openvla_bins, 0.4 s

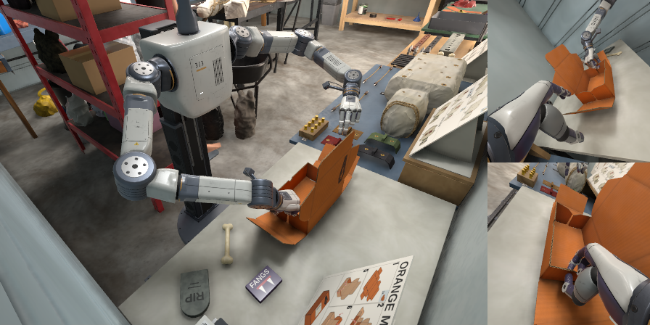R 132 164 926, 1 65 76, 89 -36 29, 0, tips 16 36 106, 19 52 106, 7 45 62, -11 42 55, -22 42 51. L 387 -128 1076, -9 97 24, 28 -20 94, 83, tips 15 2 124, 23 -95 127, 6 -97 125, -10 -41 66, -22 -40 60. Base. Camera 1555, -5 -76 -65

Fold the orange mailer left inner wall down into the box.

128 128 128 128 128 128 0 128 128 128 128 128 128 128 128 128 128 128 128 128 128 128 139 174 170 111 120 127 206 128 123 128 128 122 128 128 133 128 128 128 128 128 129 128 128 128 128
